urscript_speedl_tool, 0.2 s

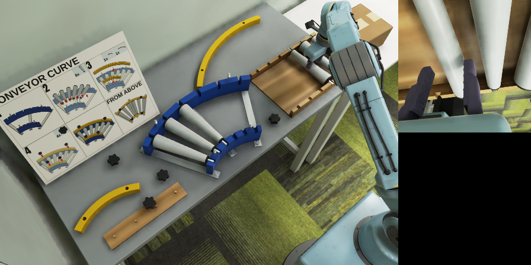R 421 935 865, 0 100 0, 79 0 62, 41. Base. Camera 993, 0 86 52, 100 0 0

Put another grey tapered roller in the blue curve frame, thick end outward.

speedl(in_tool([0.000, 0.000, 0.087, 0.00, 0.00, 0.00]), a=5)
rq_move(110)
set_base([0.000, 0.000, 0.00])
